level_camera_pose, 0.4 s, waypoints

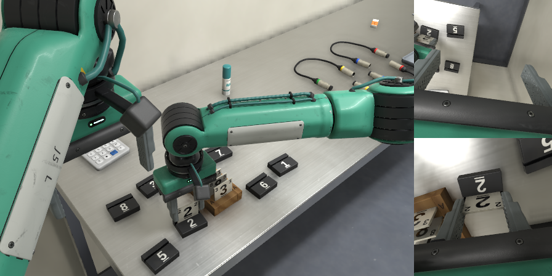R -39 622 507, 0 100 0, -86 0 -52, 49. L -124 345 322, 0 100 0, -77 0 -64, 110. Camera 1516, 0 65 76, 100 0 0
R490655377500600500414500448049 L469586331500600500423500436110

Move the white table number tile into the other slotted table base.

R490656377501600500415501448064
